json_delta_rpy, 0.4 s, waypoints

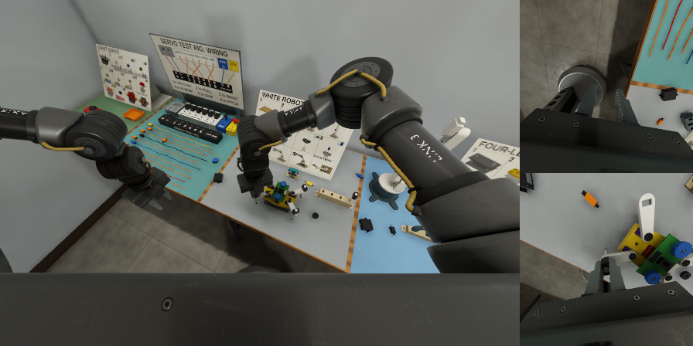R 434 17 897, 0 0 -100, 33 -94 0, 12. L 378 325 945, -1 0 -100, 88 -47 0, 32. Base. Head 0 55. Camera 122 0 1477, 57 0 -82, 0 -100 0

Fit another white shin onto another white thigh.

{"right": {"position": {"x": 0.1, "y": -0.3, "z": -5.9}, "rotation": {"roll": 0.3, "pitch": -0.1, "yaw": 0.2}, "grip": 0.00}, "left": {"position": {"x": 0.0, "y": 0.0, "z": -0.1}}}
